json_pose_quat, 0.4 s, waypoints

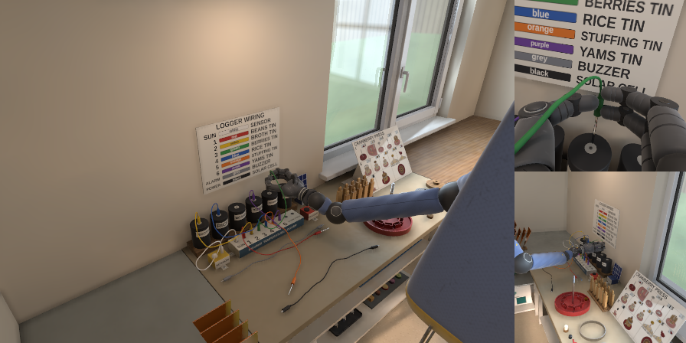R 1016 -73 226, 96 24 11, 23 -97 10, 2, tips 0 -14 159, 15 10 160, -15 11 160. Base. Camera -91 650 937, 76 -45 -46, -52 -85 -3
{"arm": {"position": [1.016, -0.073, 0.226], "rotation": [0.054, -0.658, -0.117, -0.741], "gripper": 0.002, "thumb": [0.000, -0.014, 0.159], "index": [0.015, 0.010, 0.160], "middle": [-0.015, 0.011, 0.160]}, "base": [0.000, 0.000, 0.000]}

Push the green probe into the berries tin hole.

{"arm": {"position": [1.021, -0.072, 0.210], "rotation": [0.049, -0.658, -0.113, -0.743], "gripper": 0.000, "thumb": [0.000, 0.004, 0.147], "index": [0.015, -0.005, 0.151], "middle": [-0.015, -0.005, 0.151]}}
